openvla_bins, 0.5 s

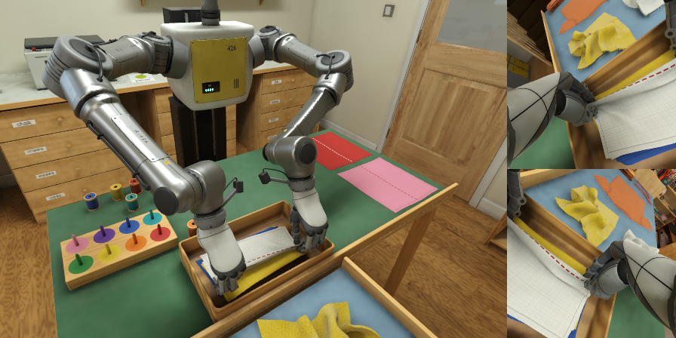R -61 238 646, -15 72 68, 52 64 -57, 0, tips 18 44 132, 26 58 136, 8 59 136, -11 63 133. L 113 183 743, -15 72 68, -52 -64 57, 0, tips 19 -53 130, 24 -70 134, 7 -61 137, -11 -68 132. Base. Camera 1360, 4 -84 -55

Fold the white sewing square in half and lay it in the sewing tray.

128 127 128 128 128 128 139 126 115 128 126 142 128 127 138 126 128 136 126 128 127 128 128 128 128 140 127 143 128 128 121 129 128 115 127 128 122 127 128 128 128
